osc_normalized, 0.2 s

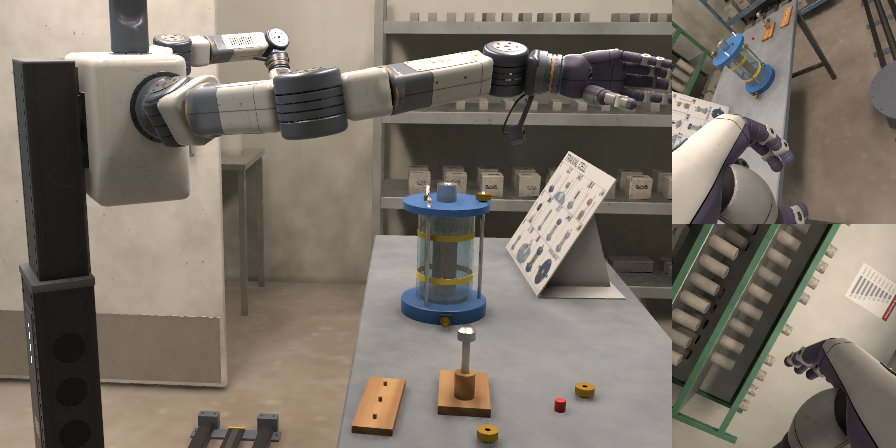R 613 -750 475, 18 -97 -15, 98 17 5, 96, tips 15 -12 123, 21 106 124, 4 106 125, -13 107 122, -28 104 102. L 565 457 332, 0 0 -100, 11 99 0, 39, tips 15 -20 125, 23 -73 125, 7 -74 125, -10 -40 66, -21 -39 59. Base. Camera -369 -1624 577, 46 86 -23, 88 -47 0

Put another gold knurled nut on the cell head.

[-0.053, -0.003, -0.182, 0.513, -0.216, -0.247, -1.00, 0.000, 0.000, 0.000, 0.000, 0.000, 0.000, 0.000, 0.000, 0.000, 0.000, 0.000, 0.000, 0.000, 0.000, 0.000, 0.000, 0.000, 0.000, 0.000, 0.000, 0.000, 0.19, 0.000, 0.000, 0.000, 0.000, 0.000, 0.000, 0.000, 0.000, 0.000, 0.000, 0.000, 0.000, 0.000, 0.000, 0.000, 0.000, 0.000, 0.000]
